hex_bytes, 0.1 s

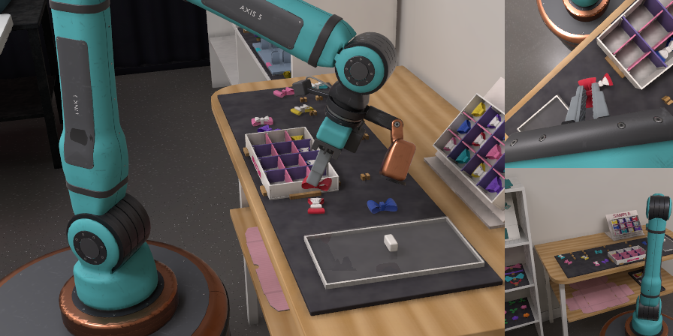R 82 569 1098, -36 93 11, 31 1 95, 12. Camera 658, -2 45 89, 100 5 0

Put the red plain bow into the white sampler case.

8548B382973D8009BEE8B
